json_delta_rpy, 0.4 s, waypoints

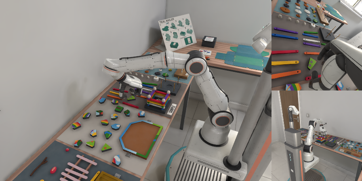R 586 82 38, 8 0 -100, -53 -85 -5, 28, tips 23 32 155, 23 101 156, 9 62 105, -14 57 94, -30 56 85. Camera 87 960 787, 38 -73 -57, -89 -46 -1

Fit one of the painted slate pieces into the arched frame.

{"arm": {"position": {"x": 10.5, "y": -23.1, "z": -20.3}, "rotation": {"roll": -3.8, "pitch": 2.8, "yaw": -9.8}, "thumb": {"thumb_x": -0.1, "thumb_y": -0.2, "thumb_z": 0.0}, "index": {"index_x": 0.0, "index_y": -0.9, "index_z": 0.0}, "middle": {"middle_x": -0.5, "middle_y": 0.0, "middle_z": -0.2}, "ring": {"ring_x": -0.1, "ring_y": -0.1, "ring_z": 0.4}, "little": {"little_x": 0.9, "little_y": 0.0, "little_z": -0.6}}}
